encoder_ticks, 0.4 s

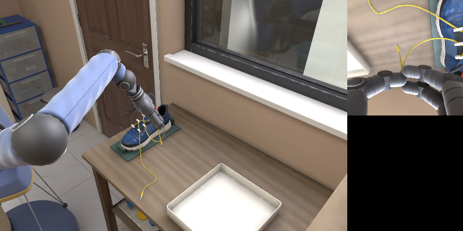R joints 145 51 -123 121 -75 8 67, 727 -328 193, 45 -5 -89, 3 100 -4, 0, tips 0 -9 157, 15 5 159, -15 5 159. Torso joints 400. Base. Camera 374 -1256 961, 33 74 -59, 91 -42 -2
3694,2624,649,3424,1198,2141,2810,0,0,-9,157,15,5,159,-15,5,159,400,0,0,2048

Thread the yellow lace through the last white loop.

3696,2604,682,3464,1194,2114,3058,0,0,-4,154,15,1,157,-15,1,157,399,0,0,2048
